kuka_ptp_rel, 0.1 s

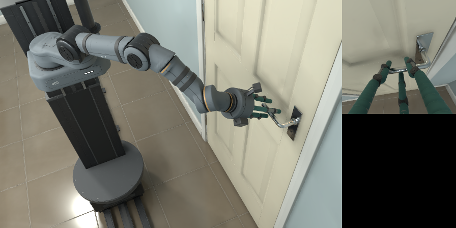R joints -40 1 72 55 65 48 29, 556 655 261, -1 82 -57, 86 30 41, 46. Torso joints 873. Camera 1161 138 1128, -64 17 -75, 36 93 -10

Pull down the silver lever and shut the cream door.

PTP_REL {A1 0.05, A2 0.00, A3 -0.22, A4 0.23, A5 -0.10, A6 0.06, A7 0.03}
GRIP(86.2)
